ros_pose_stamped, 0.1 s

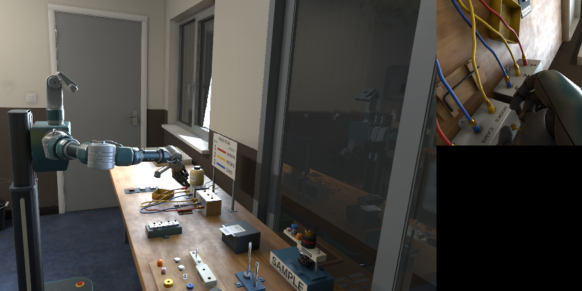R 632 -280 129, 61 -13 -78, -6 98 -20, 13, tips 17 27 106, 18 67 108, 6 44 74, -10 40 66, -22 39 59. Base. Camera 170 -1677 653, 40 90 -20, 92 -39 5
pose: {position: {x: 0.6318, y: -0.2800, z: 0.1291}, orientation: {x: -0.061, y: 0.942, z: -0.088, w: 0.317}}
gripper: {position: 0.0132}
thumb: {thumb_x: 0.0174, thumb_y: 0.0272, thumb_z: 0.1061}
index: {index_x: 0.0176, index_y: 0.0672, index_z: 0.1077}
middle: {middle_x: 0.0061, middle_y: 0.0436, middle_z: 0.0741}
ring: {ring_x: -0.0097, ring_y: 0.0404, ring_z: 0.0661}
little: {little_x: -0.0216, little_y: 0.0387, little_z: 0.0594}
base: {forward: 0.0000, left: 0.0000, turn_left: 0.000}

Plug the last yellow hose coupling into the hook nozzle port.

pose: {position: {x: 0.6222, y: -0.2982, z: 0.1534}, orientation: {x: -0.060, y: 0.928, z: -0.109, w: 0.352}}
gripper: {position: 0.0312}
thumb: {thumb_x: 0.0154, thumb_y: 0.0142, thumb_z: 0.1081}
index: {index_x: 0.0156, index_y: 0.0791, index_z: 0.1087}
middle: {middle_x: 0.0061, middle_y: 0.0437, middle_z: 0.0742}
ring: {ring_x: -0.0098, ring_y: 0.0406, ring_z: 0.0657}
little: {little_x: -0.0214, little_y: 0.0387, little_z: 0.0594}
base: {forward: 0.0000, left: 0.0001, turn_left: 0.000}
